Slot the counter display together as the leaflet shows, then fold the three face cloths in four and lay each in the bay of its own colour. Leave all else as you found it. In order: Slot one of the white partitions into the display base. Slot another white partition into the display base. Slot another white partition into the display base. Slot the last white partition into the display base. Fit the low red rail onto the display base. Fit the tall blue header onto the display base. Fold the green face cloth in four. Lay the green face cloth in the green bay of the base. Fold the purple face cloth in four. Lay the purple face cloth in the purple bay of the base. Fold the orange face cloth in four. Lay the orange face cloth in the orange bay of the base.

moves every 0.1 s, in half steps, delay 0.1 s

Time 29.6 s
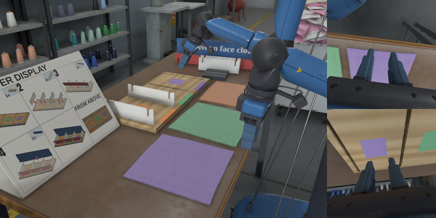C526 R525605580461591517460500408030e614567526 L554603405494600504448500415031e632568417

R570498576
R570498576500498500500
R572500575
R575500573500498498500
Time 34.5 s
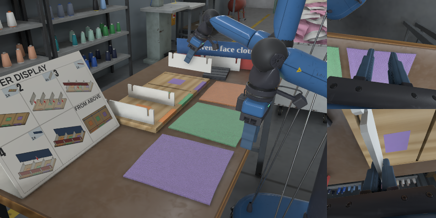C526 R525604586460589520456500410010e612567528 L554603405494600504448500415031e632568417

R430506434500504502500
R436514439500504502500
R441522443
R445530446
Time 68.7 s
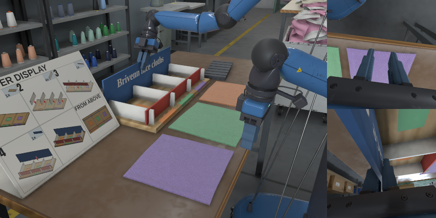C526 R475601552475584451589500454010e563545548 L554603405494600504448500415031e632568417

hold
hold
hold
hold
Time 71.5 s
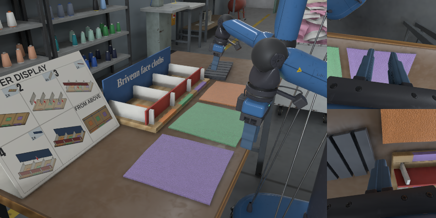C526 R563619598484599505466499406000e615567527 L554603405494600504448500415031e632568417

R502500500
hold
hold
hold
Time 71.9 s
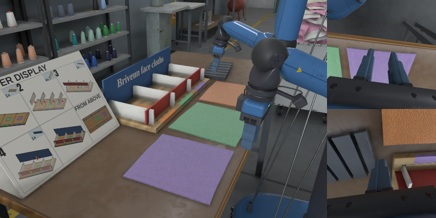C526 R563619598484599505466499406000e615567527 L554603405494600504448500415031e632568417

R500520500
R500540500
R502546500502502500500
R502542502
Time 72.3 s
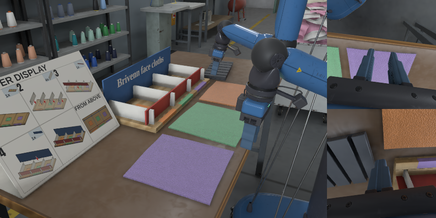C526 R563625598484599505466499406000e615567527 L554603405494600504448500415031e632568417

R505526509
R511508522
R517500535
R522498545
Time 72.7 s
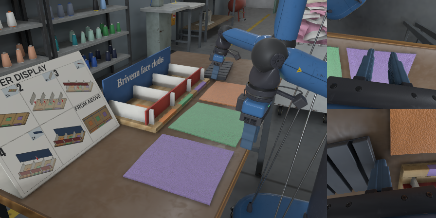C526 R566630602484598506465500406000e614567529 L554603404494600504448500415031e632568417

R521498549
R521498549
R524498548
R524500546
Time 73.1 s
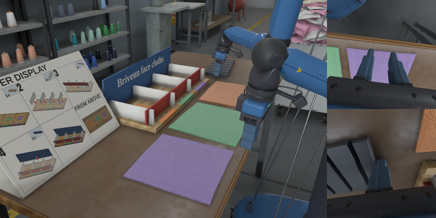C526 R571629613483598506465500406000e612567536 L554603405494600504448500415031e632568417

R519500539
R514498530
R508498515
hold
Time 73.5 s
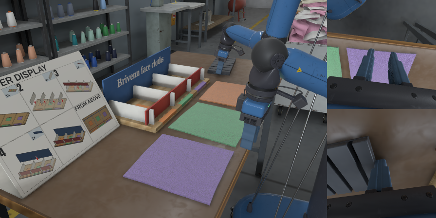C526 R574629619483598506465500406000e611566541 L554603405494600504448500415031e632568417

R502500500
hold
R500494498
R495470489
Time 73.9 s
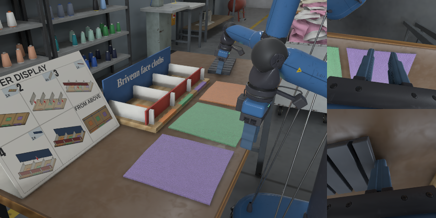C526 R574629619484598506465500406000e611566541 L554603405494600504448500415031e632568417

R491442479
R487422462
R481416447500498500536
R475430434500488500500
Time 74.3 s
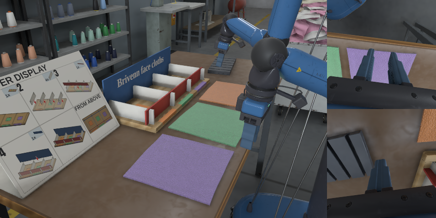C526 R571613611484598507466501406000e612567535 L554603405494600504448500415031e632568417

R472450425500476498500
R467472417500462498500
R466488410498450498500
R464496408501446496500
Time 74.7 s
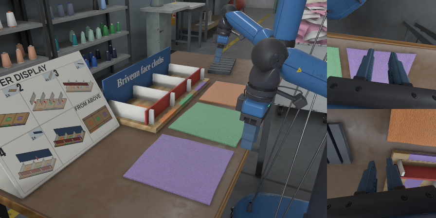C526 R564606594484599503492502400036e616567527 L554603405494600504448500415031e632568417

R465498406501446496500
R465498406500448498500
R465498406500448498500
R465498406501446496500
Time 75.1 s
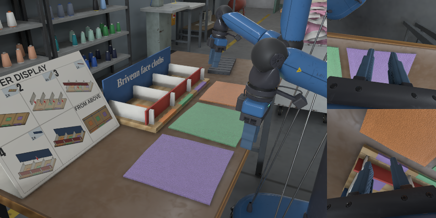C526 R556605573487599499531503405036e621567521 L554603405494600504448500415031e632568417

R465498406501446496500
R465498406500448498500
R465498406500448498500
R465498406500446498500
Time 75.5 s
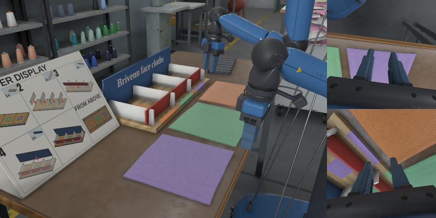C526 R549605552491599496566503425036e623567521 L554603405494600504448500415031e632568417

R464498408498446498500
R464498408499446496500
R464498408501446496500
R464498408500448498500
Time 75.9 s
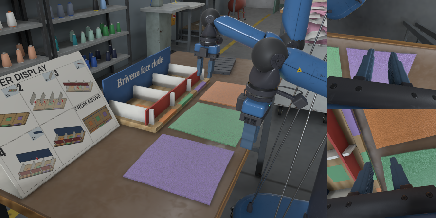C526 R541604532496600494591501458036e619567524 L554603405494600504448500415031e632568417

R468498413500452498500
R479498445498470498500
R493500481498488500500
hold
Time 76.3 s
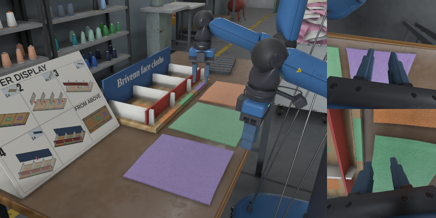C526 R536604520499600494598500480036e614567524 L554603404494600504448500415031e632568417

hold
hold
hold
hold
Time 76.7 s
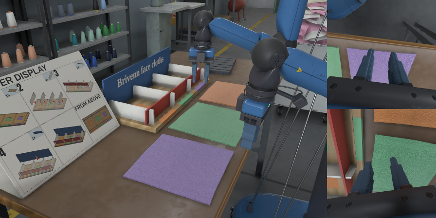C526 R536604520498600493598500480036e614567524 L554603405494600504448500415031e632568417

R500502500
hold
R500500500
hold
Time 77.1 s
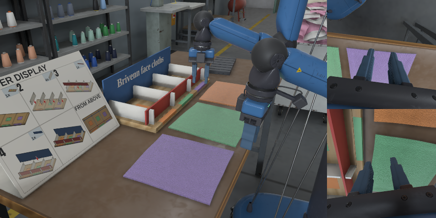C526 R536605520498600493598500480036e614567524 L554603405494600504448500415031e632568417

hold
B500502497
B501505488
B503510475
B505516463
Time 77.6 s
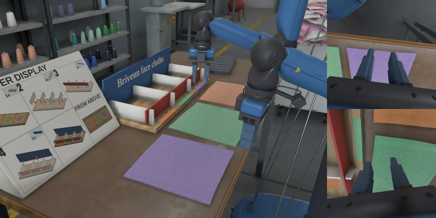C526 R538605522498600493597500478036e616567523 L552602406494600504446500416031e630568416

B507521452
B508524443
B509527435
B510529429
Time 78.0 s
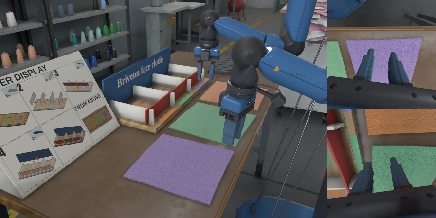C526 R544604528497600494593500463036e623567516 L540603411495600505433500426031e618568408

B510530426
B510530426
B510529429
B510528433
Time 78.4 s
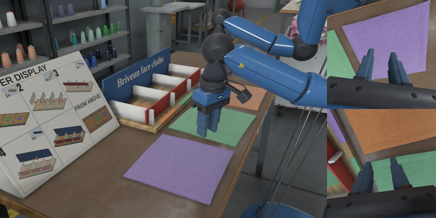C526 R556604535496600494582500443036e630567507 L526603422496600506418500443031e600568402

B508525440
B507521448
B505517459
B504512471
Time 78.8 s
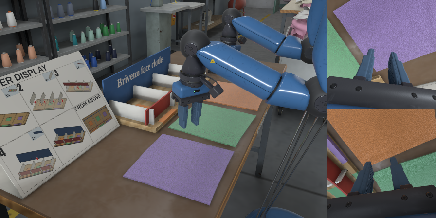C526 R566604539495600495571500429036e633567499 L516603433497600507409500458031e587568400

B502506484
hold
hold
hold
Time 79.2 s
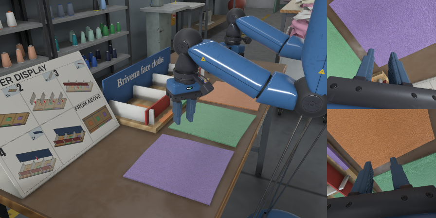C526 R568605540495600495568500426036e634567497 L514603436498600507408500462031e585568401

hold
hold
R489520462500490500500 L517518527500526500506
R478540424500478500500 L533534553500552500500
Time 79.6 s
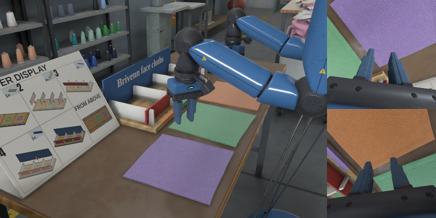C526 R568605539495600496568500427036e635567497 L515603437497600507407500464031e586568400

R476548410500474500500 L542540562500560500500
R476548410500476500500 L542538564500560500500
R474548410500476502500 L540540564502562500500
R475544416498476502500 L538540564502562500500
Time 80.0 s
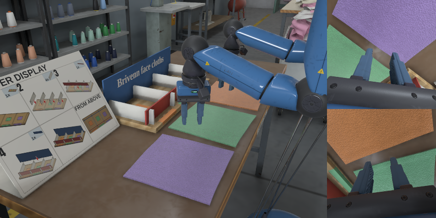C526 R563616520496600495581500441036e639567495 L524612451501600506400500509037e586568400

R485526447 L540540562502560500500
R494508483498496502500 L536536558502556500500
L523522536500534500500
L508506513500512500500
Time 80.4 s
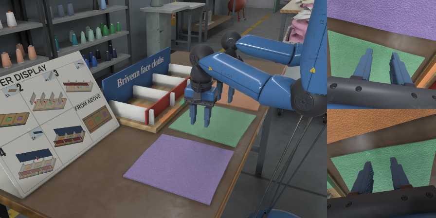C526 R560621511496600494586500448036e640567495 L532620463503600506413500550037e584567402

R500498500500500500500
L500498500
hold
hold
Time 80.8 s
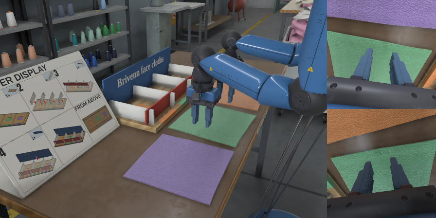C526 R560620511496600494586500448036e640567495 L532621464503600506414500551037e584567402

R502534498 L500534502
R504564499 L502564502500502500500
R504554501500502500500 L502554500
R502528500 L500528500
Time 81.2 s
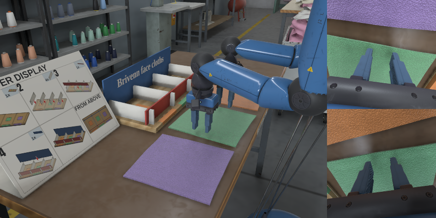C526 R560629510497600494586500448036e640567495 L532629464504600505415500552037e584567402

R500510500
L500504498
R500506500
R500506500500500500490 L500504500500500500490
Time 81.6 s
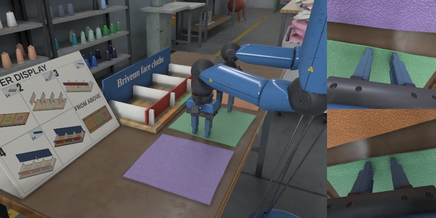C526 R560631511496600494585500448036e640567495 L532631464503600506415500552036e584567402

R502504500500500500490 L500504500500500500490
R502504500500500500490 L500504498500500498490
hold
R500504500500500498490
R500506498500500498490 L500504500500500500490
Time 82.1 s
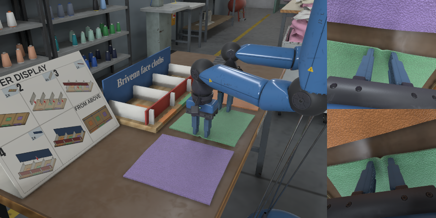C526 R560631511496600494585501448026e640567495 L532631464504600506415500552027e584567402

R500504498500500500490 L500504500500500500490
R500504500498500500490 L500504500500498500490
hold
R502504500500500500492
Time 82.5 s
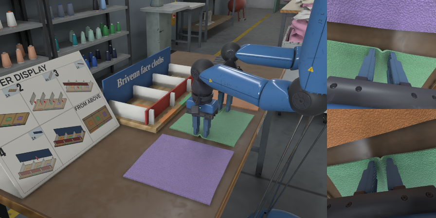C526 R560631511496600494585500448017e640567495 L532631464504600506414500552021e584567402

R502504500500500500492 L500504498500500500492
R500504500500500500495 L500504498500500500492
L500504500498500500495
hold
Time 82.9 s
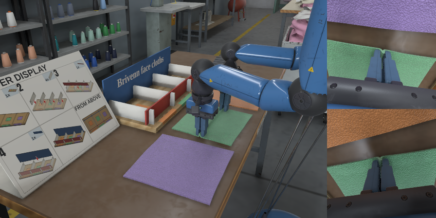C526 R560631511496600494585501448008e640567495 L532631464503600506414500552008e584567402

hold
hold
hold
hold
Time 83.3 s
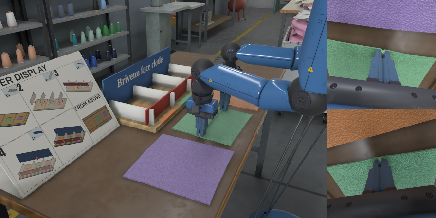C526 R560631511496600494585501447004e640567495 L532631464503600506414500552004e584567402

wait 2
R500464500 L500464500
R498424502 L496424501
R484410510500498502500 L483410510502500502500
R469416518501498504500 L469414518503500505500
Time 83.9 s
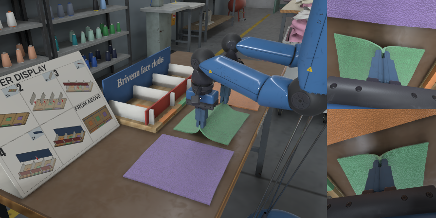C526 R559618511495600494585502448004e639568495 L531618465502600507414499552004e583567403

R449426529505500507500 L451426530505500509500
R436438540509500509500 L436438540507500511500
R429444543509500511500 L427444542507500511500
R434450541507500511500 L432450539507500511500
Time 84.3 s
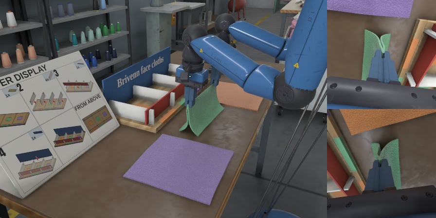C526 R546603519488599499585510448004e627567498 L518603473496599511415490552004e575566412

R460470525505500509500 L460470523505500509500
R489490507 L489490507
hold
hold
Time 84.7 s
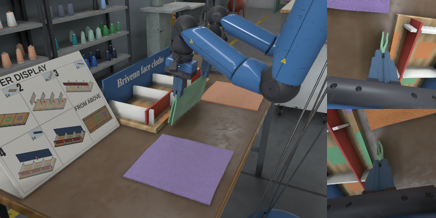C526 R541599523484599501585514448004e623566500 L512599476492599513415486552004e571565415

hold
hold
hold
R500500502 L498500502
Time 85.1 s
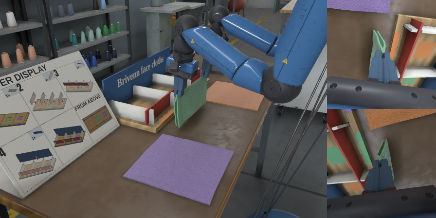C526 R541599522484599501585514448004e623566500 L513599476492599513415486552004e572565415

L500500500
hold
hold
hold
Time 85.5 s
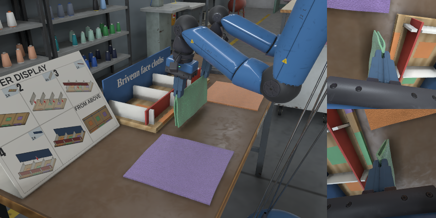C526 R541599523484599501585514448004e623566500 L513599476492599513415486552004e571565415

hold
R519516491502500502500 L518516488501500504500
R537532479505500507500 L538532477505500507500
R544538472507500511500 L544536474509500511500
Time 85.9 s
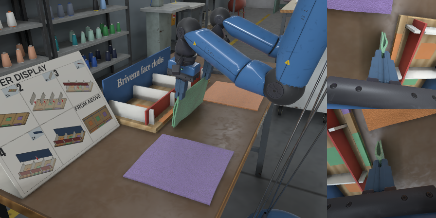C526 R544603521483598503584516449004e629567498 L516603474490598515416484551004e576567410

R544536474508500515500 L544536474508500515500
R544538476510500516500 L542538476508500515500
R540538475510500516500 L540538477510500516500
R538538477510500516500 L538538477510500516500
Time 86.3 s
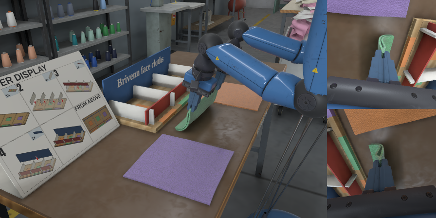C526 R554611515472596509582529450004e648567493 L526612468479596521418471550004e590567396

R540538477508500515500 L540538475510500516500
R540538475510500517500 L540538475510500517500
R540538475511500520500 L540538475511500520500
R540536477513500522500 L540538477513500520500
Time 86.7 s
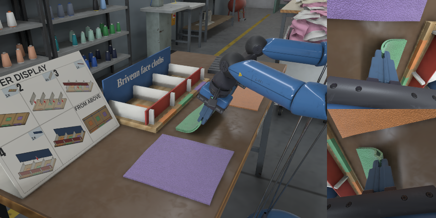C526 R563620509460590516577543453004e666563493 L534620463467590528423457547004e599564381

R540536477513500522500 L540536477513500520500
R540538475511498520500 L540536477513500520500
R536536477510500516520 L536536477510500516520
R522522487505500509500 L522522485507500509500
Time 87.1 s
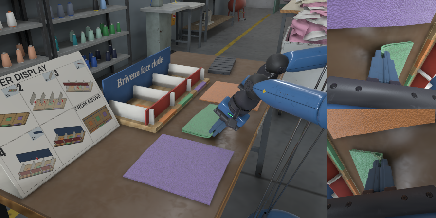C526 R571628504448582524570557457004e677557503 L543628458455582536430443543004e602560367

hold
hold
L503506496498500498500
R500500500500500500500
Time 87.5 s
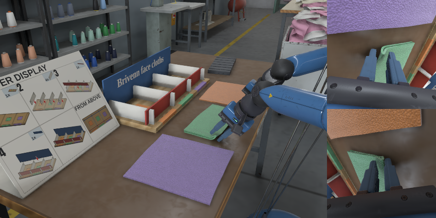C526 R571628504446581525569559458023e678557504 L543628458453580537431440542023e601559365

hold
hold
R517482492490502484500 L512486489492500487500
R527460483482504473500 L521466483483498473513
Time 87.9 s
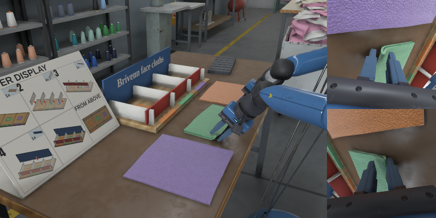C526 R573627503450583523571555456024e678557503 L544627456456583535429444543024e602559365

R515452480477516477500 L515454482482500471500
R499460482476532485500 L499454476482502471500
R482470483477550493500 L475456464482500469500
R470476486476562497500 L451458457482500469500
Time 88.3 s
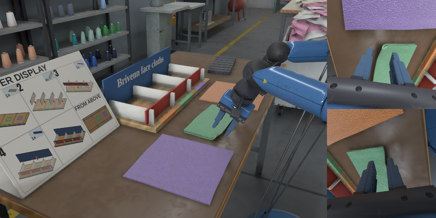C526 R574618499464592517563537432024e673559502 L544618450475594523419467549036e607561373

R464482485476568499500 L442460454482502471500
R460488482476568501520 L440460453482502471500
R455494478478568501500 L438458451482500471500
R447500472478568501500 L444460452483500473500
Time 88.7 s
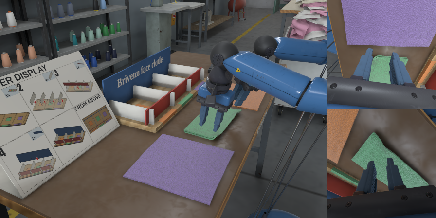C526 R565616495473595517519523405032e659564500 L531609440496599511415491552036e600566392

R442506468478568501500 L466474469490500483500
R438512465478568501500 L487488490
R436516465478568501500
R442514466478564501500
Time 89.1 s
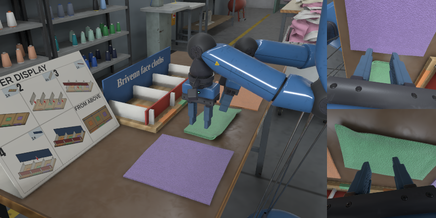C526 R551618488480597513468506405044e640567497 L527606436504600507414500552036e593567396

R465508479486540502500
hold
hold
hold
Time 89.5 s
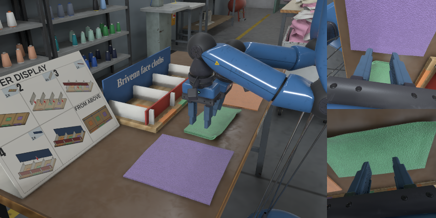C526 R546619485482598510452500412044e635568496 L527606436504600506415500552036e593567396

R500498500500500500500
L500500498
R500500500
hold
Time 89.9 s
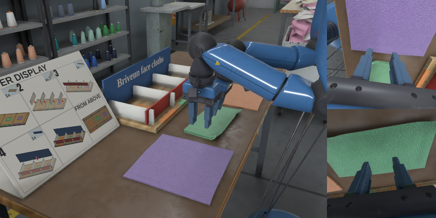C526 R546619485482598510452500413044e635568496 L527606436504600506415500552036e593567396

hold
R499534504500502500500
R497564506500506500500
R497554504
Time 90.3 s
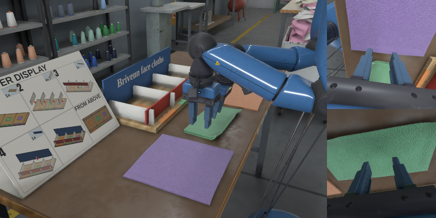C526 R546627486482598511450500414044e635568496 L527606436504600506415500552036e593567396

R498530502
R500514500
hold
R502508500500500500490
